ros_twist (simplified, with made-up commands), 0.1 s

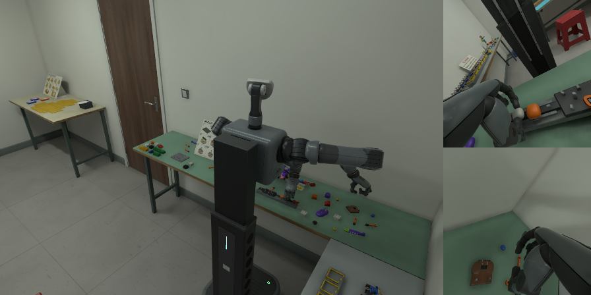R 497 -457 923, 0 1 -100, 25 -97 -1, 13, tips 17 26 108, 26 67 109, 6 44 75, -13 40 67. L 341 -96 820, 0 1 -100, 96 28 0, 7, tips 17 -29 108, 25 -61 109, 6 -44 64, -13 -42 57. Base. Camera -989 -595 1889, 70 54 -46, 61 -80 0

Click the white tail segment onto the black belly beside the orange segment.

right_twist: {linear: {x: 0.000, y: 0.000, z: 0.000}, angular: {x: 0.00, y: 0.00, z: 0.00}}
right_gripper: {position: 0.013}
right_thumb: {thumb_x: 0.000, thumb_y: 0.000, thumb_z: 0.000}
right_index: {index_x: 0.000, index_y: 0.000, index_z: 0.000}
right_middle: {middle_x: 0.000, middle_y: 0.000, middle_z: 0.000}
right_ring: {ring_x: 0.000, ring_y: 0.000, ring_z: 0.000}
left_twist: {linear: {x: -0.001, y: 0.002, z: 0.027}, angular: {x: 0.00, y: 0.00, z: 0.00}}
left_gripper: {position: 0.000}
left_thumb: {thumb_x: 0.000, thumb_y: 0.000, thumb_z: 0.000}
left_index: {index_x: 0.000, index_y: 0.000, index_z: 0.000}
left_middle: {middle_x: 0.000, middle_y: 0.000, middle_z: 0.000}
left_ring: {ring_x: 0.000, ring_y: 0.000, ring_z: 0.000}
cmd_vel: {linear: {x: 0.000, y: 0.000}, angular: {z: 0.00}}
